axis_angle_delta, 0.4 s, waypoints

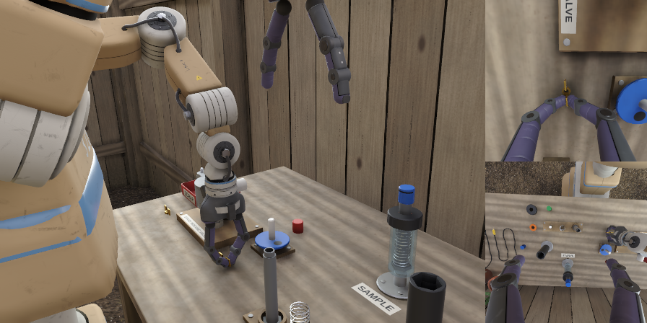R 344 -178 1216, 0 0 -100, 0 100 0, 126, tips 0 -74 146, 0 74 147. L 343 72 839, 0 0 -100, 100 5 0, 0, tips 0 9 145, 0 -6 146. Base. Camera 37 -594 1296, 44 83 -33, 87 -49 -6

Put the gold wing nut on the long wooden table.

right position: 0.0 0.0 0.0
left position: 0.0 0.0 -0.2; rotation: -0.38 -0.46 0.81 0.1; thumb: 0.0 -1.0 -0.4; index: 0.0 1.8 -0.9
base: 0.0 -0.1 0.0
